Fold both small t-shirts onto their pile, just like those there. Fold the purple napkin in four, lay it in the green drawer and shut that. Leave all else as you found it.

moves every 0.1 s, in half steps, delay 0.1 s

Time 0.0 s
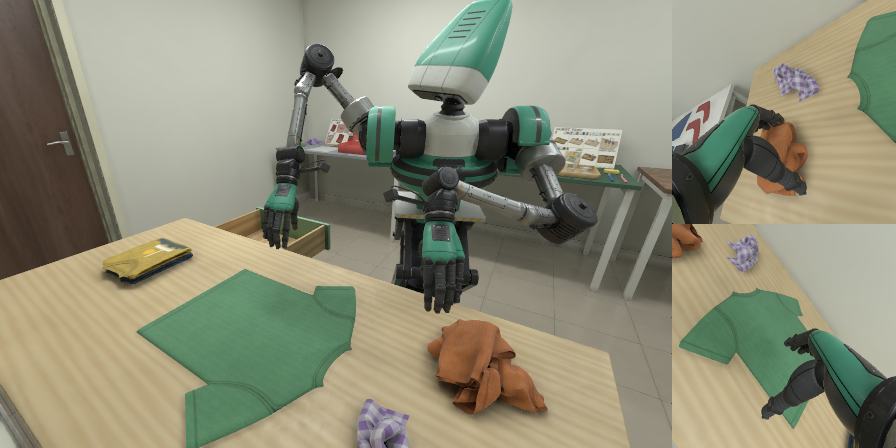C523 R468587443501600500485500401096t515488623i521606624m504606625r487607622l472604602e484477522 L547591385500600500515500599096t515512623i521394624m504394625r487393622l472396602e633566420

hold
B500498498
B499492493
R498500501 B498484486
B498476479
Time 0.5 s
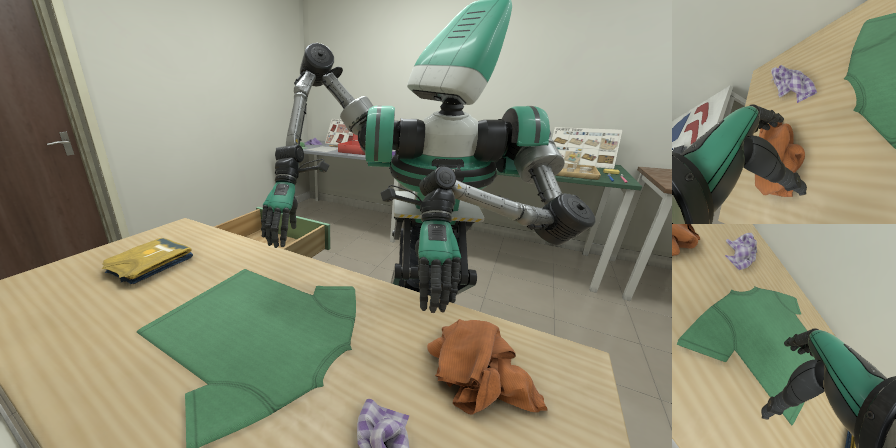C523 R466587445500600500483500401096t515488623i521606624m504606625r487607622l472604602e483477524 L544591386500600500516500599096t515512623i521394624m504394625r487393622l472396602e631566420

B497469473
B496463468
B495457463
B495453459
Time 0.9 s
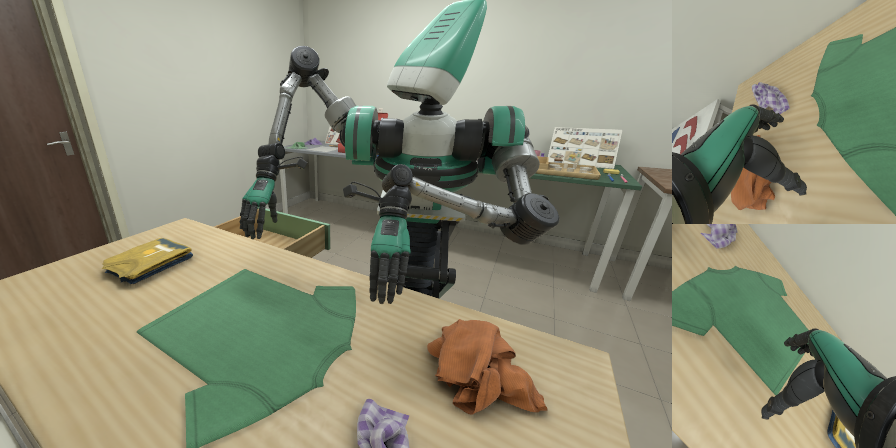C523 R447587460501600500475500403096t515488623i521606624m504606625r487607622l472604602e473477535 L520591394500600500525500597096t515512623i521394624m504394625r487393622l472396602e612567420

B494451457
B494450456
L501498502 B494449456
B494450457
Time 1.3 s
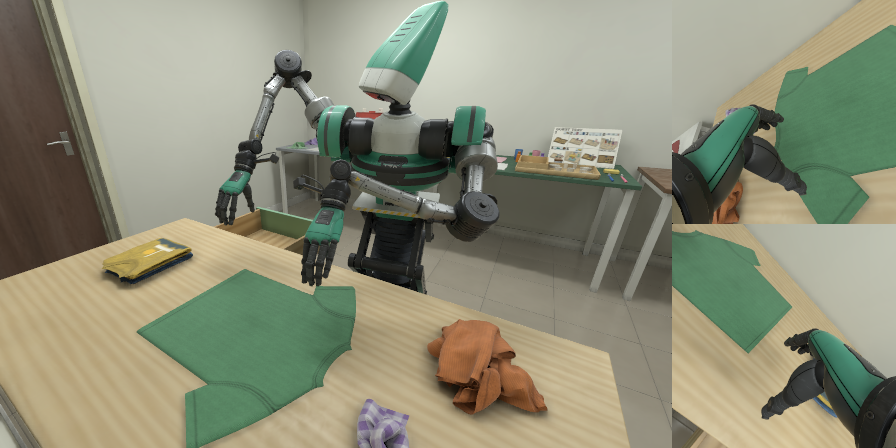C523 R421587485501600500462500407096t515488623i521606624m504606625r487607622l472604602e457477556 L485591410500600500537500593096t515512623i521394624m504394625r487393622l472396602e580567424

B494453459
B495457462
B496462467
B497469472
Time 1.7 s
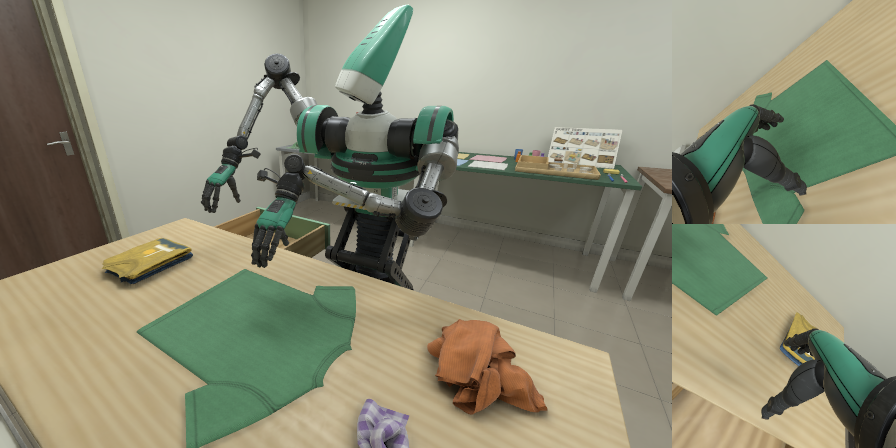C523 R401587511501600499452500412096t515488623i521606624m504606625r487607622l472604602e445477577 L455591429500600500548500588096t515512623i521394624m504394625r487393622l472396602e551566431

B497476478
B498483485
B499491493
hold
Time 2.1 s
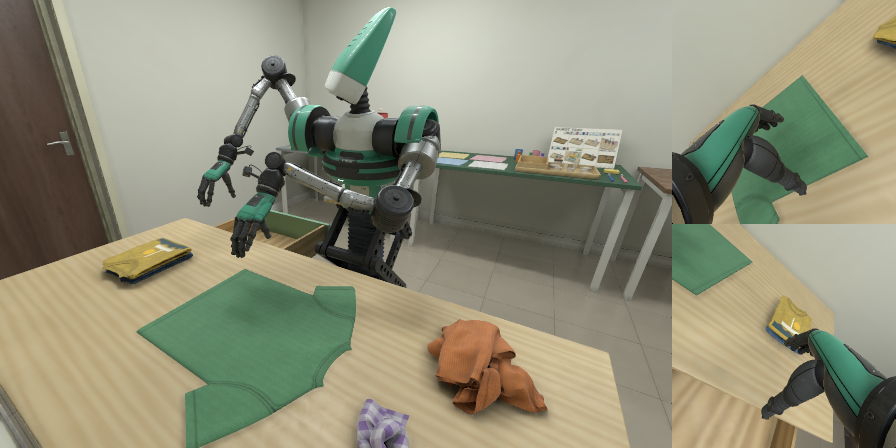C523 R393587523501600499447500415096t515488623i521606624m504606625r487607622l472604602e440477590 L443591438500600500553500585096t515512623i521394624m504394625r487393622l472396602e535566436

hold
hold
hold
hold
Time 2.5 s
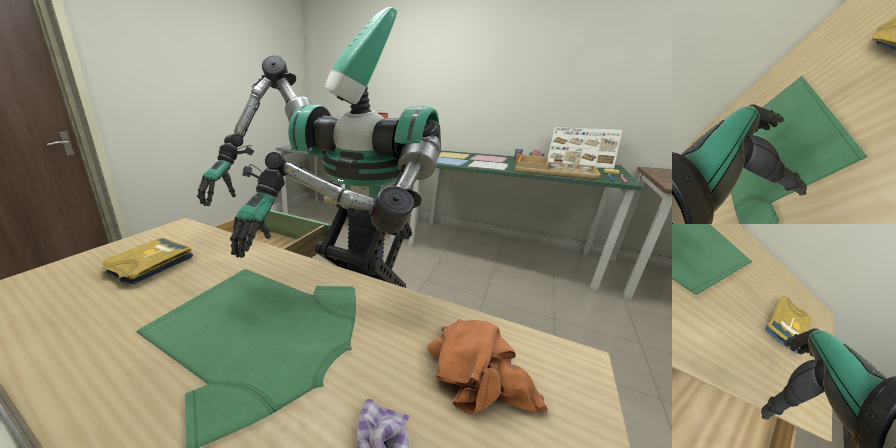C523 R393587524501600500447500415096t515488623i521606624m504606625r487607622l472604602e440477590 L443591439500600500553500585096t515512623i521394624m504394625r487393622l472396602e535566437

R506504490t500501500r500499500l500499500 L509504500t500499500i500501500r500501500l500501500
R513508474t500507502i500497501m500498500r500497500l500498501 L523508496t500493502i500504501m500502500r500504500l500502501
R519512464t500501501i500498501r500498500l500499501 L531510494t500499500i500501500r500502500l500501501
R522514462t500510502i500497501r500496500l500498502e480484447 L532512496t500491502i500505501r500504500l500502502
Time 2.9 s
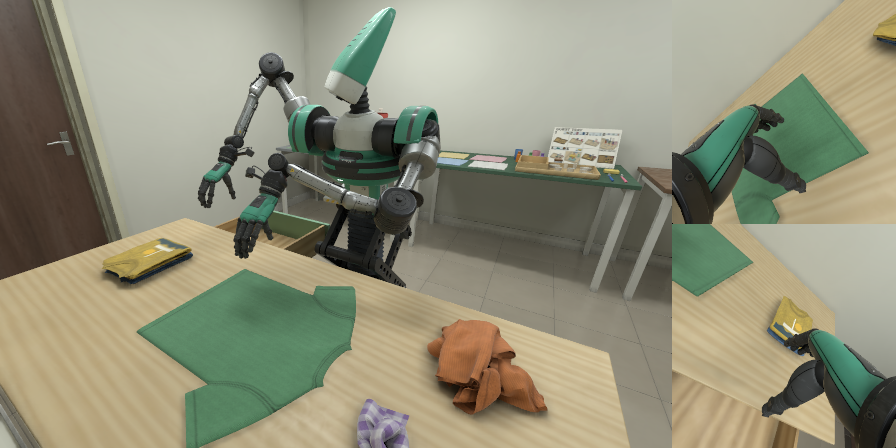C523 R394588520501600500447500416096t515492624i521604625m504605625r488604622l472603603e438475586 L446592439500600500553500585096t515508624i521397625m504395625r488396622l472397603e537567436

R521514460t500519503i500492502m500496501 L535512497t500486502i500508502m500503500
R522516458t500503500i500497500m500495500r500496500 L537514497t500497500i500504500m500505500r500504500
R527518455i500500499r500497500l500499501e474498446 L540514494m500505500r500503500l500501501
R530520451t500493497i500504498m500496499r500495500e473504451 L543516494t500501500i500500499m500501500r500505500l500504502
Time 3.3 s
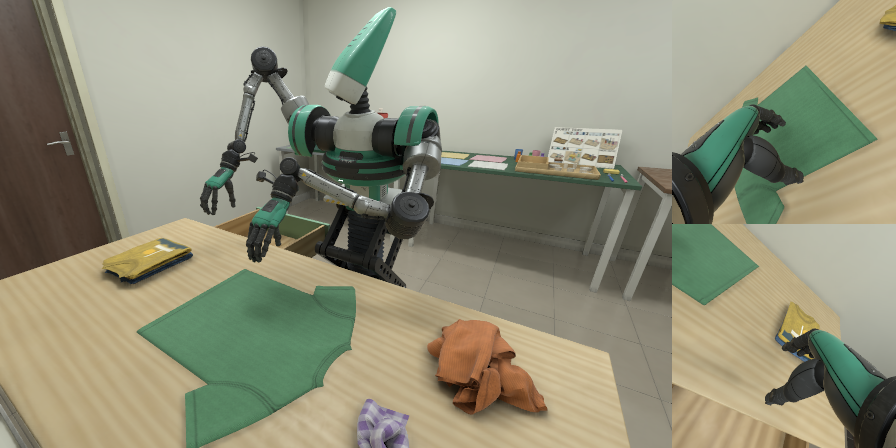C523 R399592512501600500446500416081t515502626i521595627m504600626r488600622l472601604e433472573 L453595438500600500553501585084t515500625i521403626m504399625r488400622l472399604e544570435

R529520449t500499499i500504498m500495500l500498501e472508449 L545516495t500483501i500508501m500504500
R528520448498498501500t500504500i500501498m500495500r500495500l500496502e472512449 L547518494t500497500i500505500m500505500r500504500l500501501
R529520445t500503500i500498498m500499500r500499500e471516452 L547518494t500502499m500505500r500504500l500502501
R532522443t500512501i500502499m500498500r500499500l500498501e470520455 L549520493t500504498i500502499m500505500r500505500l500504502
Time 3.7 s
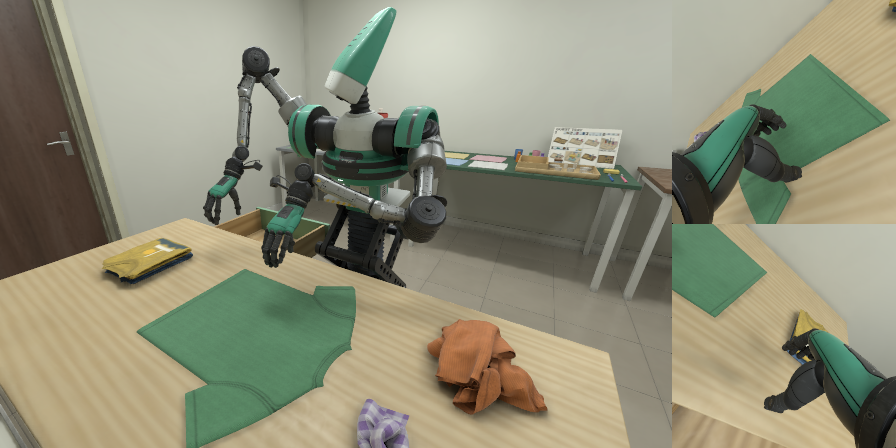C523 R405596500500600500447500415081t515499624i521595627m504595625r488595622l472597606e427473561 L463599436500600499553501585073t515495626i521409626m504404625r488405622l472404606e555572433

R532522443t500502500i500504499m500498500r500498500l500498501e469526458 L551520492i500502500m500505500r500504500l500503501
R532522443t500504500i500497500m500495500r500495500l500496502e467530461 L552518494t500497500i500504500m500502500r500505500l500505502
R532522443t500502499i500490499m500495500r500495500l500496502e465534462 L550518495t500483500i500511500m500506500r500504500
R532522443t500503500i500489500m500495500r500495500l501496501e466538464 L550520495t500494500i500505500m500505500r500504500l500506501
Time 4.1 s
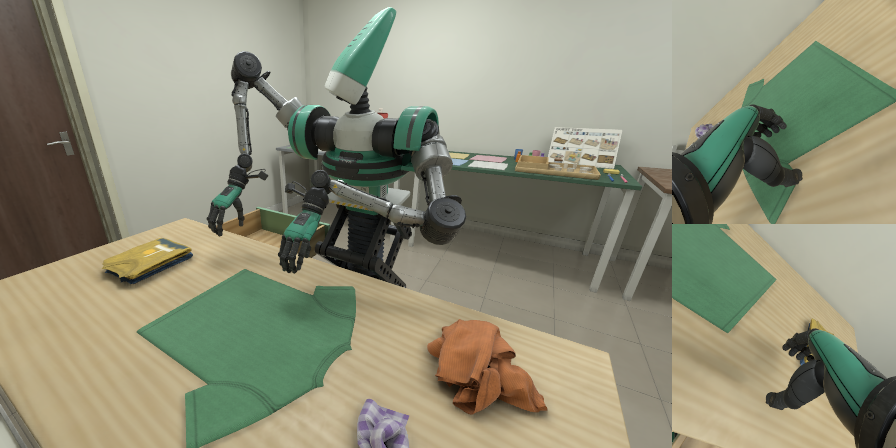C523 R412601488500600500447500415072t515505625i521594626m504592625r488591622l472593608e421479551 L474603435500600499553501585070t515495624i521412625m504409625r488411621l472409609e567573433

R530520444t500504500i500496500m500495500r500495500l501496501e467542466 L550520495t500498500i500502500m500505500r500504500
R530520444t500505500i500495500m500495500r500495500l500496500e467546470 L551518492t500501500i500502500m500505500r500505500l500504500
R530520444t500504500i500496500m500495500r500495500l499499499e468550472 L549516493m500505500r500505500l500503500
R530522447t500504500i500496500m500495500r500495500l499498499e470552471 L547518494t500496500m500501500r500506500l500505500
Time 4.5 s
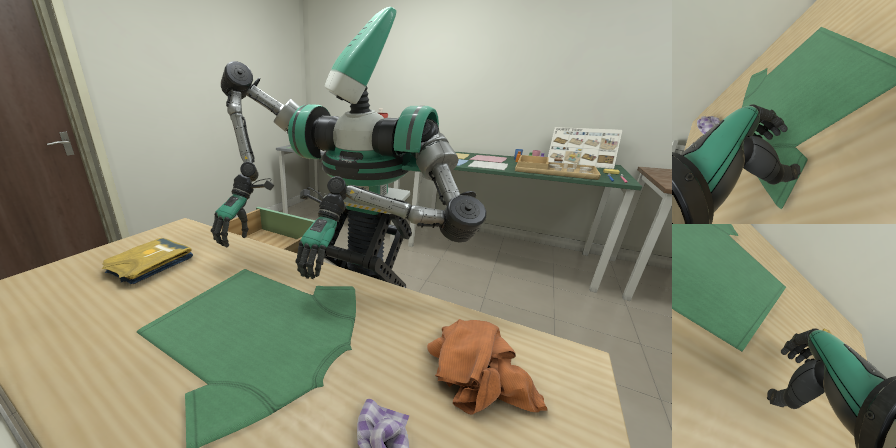C523 R419606476500600500447500415059t515511624i521584625m504585625r488585622l473584611e414487543 L485607433500600499553501585056t515488624i521418625m504416625r488417621l472415609e579572434

R529520449t500504500i500495500m500495500r500495500l499497498e474552471 L544518493t501483498i500509499m500503499
R528518452t500504500i500495500m500495500r500495500l499495498e476552474 L543516494t500497500i500505500m500505500r500503500l500503500
R527518455t500504500i500495500m500495500r500495500l500499499e481548474 L544516496502500499500t499500500r500503500l500502500
R524514457t500504500i500498500m500499500r500495500l500497500e490542469 L539512496t499502501i500501501m500504501r500504500l500504500
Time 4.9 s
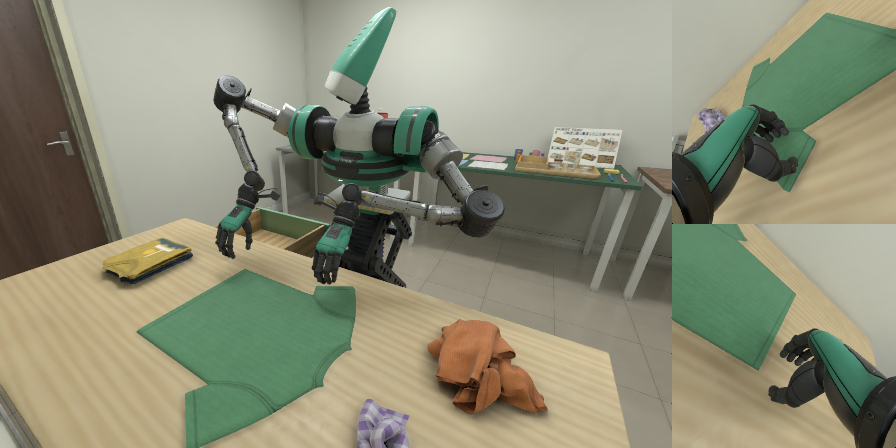C523 R425610465500600500447500415049t515515624i521578626m504579625r488579622l472579609e409498536 L495611432500600499553501585042t516480624i521425625m504421625r488422622l472420609e591569435

R523514459t501516498i500492499m500496499e494538469 L537514496t500501500i500500501m500502500
R521514463t500503500i500495500m500495500r500497500l500496500e492540477 L532512496t501490498i500505499m500502499r500503500l500503500
R519514469499500498500t499500500e494536481 L529512495t500498500i500503500m500503500
R515510473t500503500i500497500m500499500e496532484 L524508498t500494499i500505499m500502500
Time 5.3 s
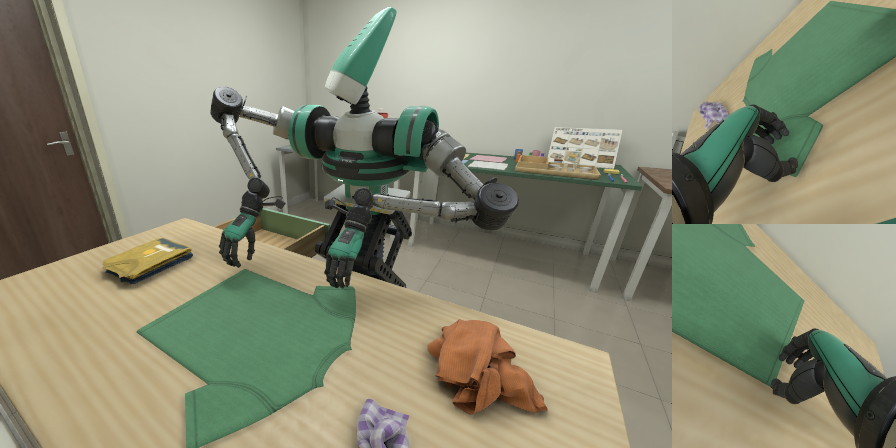C523 R429614456500600500447500415034t515524624i521572625m504574625r488574622l472576609e407507529 L502614431500600500553500585036t516477624i521428625m504424625r488426622l472424609e599565437

R509506483t500499500i501500500m500499500e496518493 L513504499t501485496i500510498m500505499r500501500
Re497510499 L504500500t500501500i500501500m500501500
Ri500502500 Lt499507502i500495501m500501501
hold
